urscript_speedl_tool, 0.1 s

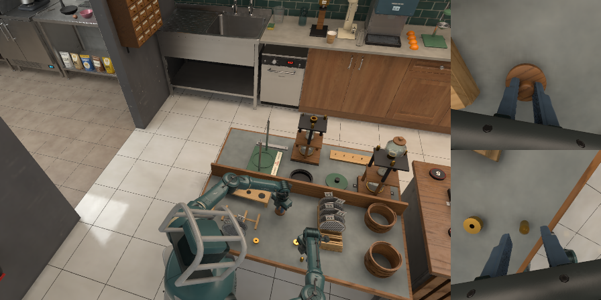R 323 1410 604, 1 100 0, 41 0 -91, 42. L 243 1451 892, 0 100 1, 64 0 -77, 20. Base. Camera 1480, -4 73 69, 100 5 0

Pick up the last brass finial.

speedl(in_tool([-0.008, -0.012, 0.036, 0.00, 0.00, 0.00]), a=5) # right
rq_move(157) # right
speedl(in_tool([0.000, 0.000, 0.000, 0.00, 0.00, 0.00]), a=5) # left
rq_move(235) # left
set_base([0.000, 0.000, 0.00])
